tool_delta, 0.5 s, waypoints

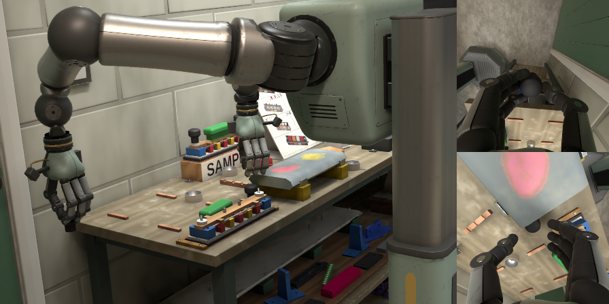R 29 489 1749, -1 100 0, 37 0 -93, 50, tips 0 -35 145, 23 33 147, 0 33 147, -23 33 147. L -381 466 1374, 0 100 1, -82 -1 57, 31, tips 0 22 145, 23 -15 145, 0 -26 147, -23 -13 144. Base. Camera 585, -2 25 97, 100 6 0

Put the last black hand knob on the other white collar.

R494501508501500489499t500501500i500500500m500501500r500500500 L500500500500500500485t500487496i500501500m500520493r500501500 B500500500
